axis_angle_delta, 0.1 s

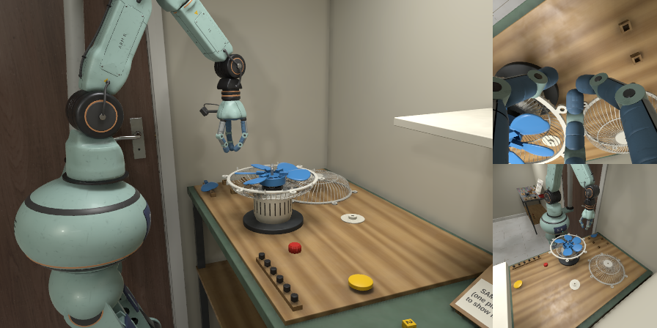R 383 103 201, -3 -5 -100, 87 49 -5, 15, tips 0 -27 146, 8 5 146, -8 5 146. Base. Camera 18 -1115 494, 31 91 -27, 94 -33 -3

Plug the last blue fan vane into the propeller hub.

position: -1.1 3.6 -1.6; rotation: 0.06 0.04 1.00 26.1; gripper: 1.5; thumb: 0.0 0.0 0.1; index: 0.0 0.0 0.0; middle: 0.0 0.0 0.0
